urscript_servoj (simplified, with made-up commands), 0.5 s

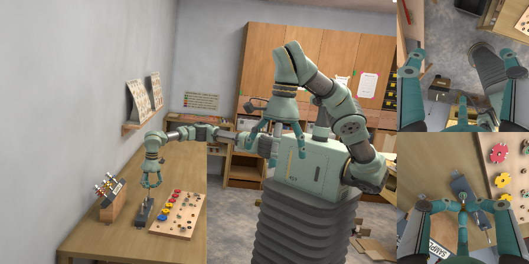R joints 86 81 -92 79 -121 101 72, 408 -616 100, 0 0 -100, 27 96 0, 9, tips 0 -12 132, 12 6 132, -11 6 132. L joints 132 -1 -128 25 -103 152 -132, 562 113 504, 0 0 -100, 0 -100 0, 142, tips 0 82 147, 71 -41 147, -71 -41 147. Torso joints 410. Base. Camera 1254 513 711, -69 -69 -22, -72 69 10
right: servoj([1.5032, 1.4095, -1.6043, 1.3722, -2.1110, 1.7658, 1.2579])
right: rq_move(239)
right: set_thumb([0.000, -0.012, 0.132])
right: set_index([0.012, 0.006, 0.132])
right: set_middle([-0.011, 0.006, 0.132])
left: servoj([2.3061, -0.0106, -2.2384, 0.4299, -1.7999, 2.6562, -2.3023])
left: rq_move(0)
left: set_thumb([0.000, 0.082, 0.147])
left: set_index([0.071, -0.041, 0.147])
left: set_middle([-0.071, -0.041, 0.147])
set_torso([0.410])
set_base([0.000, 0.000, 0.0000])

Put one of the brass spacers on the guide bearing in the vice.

right: servoj([1.4659, 1.4036, -1.6061, 1.3636, -2.0850, 1.7126, 1.2786])
right: rq_move(255)
right: set_thumb([0.000, -0.003, 0.125])
right: set_index([-0.003, -0.002, 0.120])
right: set_middle([0.002, -0.001, 0.121])
set_base([0.000, 0.000, -0.0001])
